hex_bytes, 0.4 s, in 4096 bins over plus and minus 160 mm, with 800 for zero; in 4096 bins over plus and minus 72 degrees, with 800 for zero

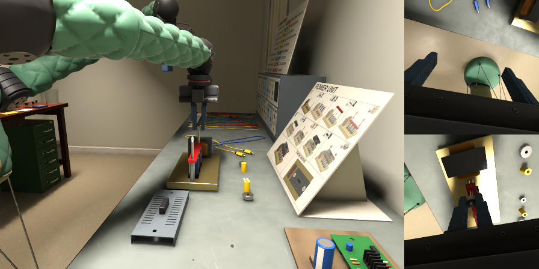R -8 170 791, 0 100 0, 100 0 -9, 15. L -128 2 1031, 0 100 0, -4 0 -100, 110. Camera 1107, 0 24 97, 100 -1 0

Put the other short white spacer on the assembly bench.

77F961588800800800FFF7FB7FE7FD800800800000
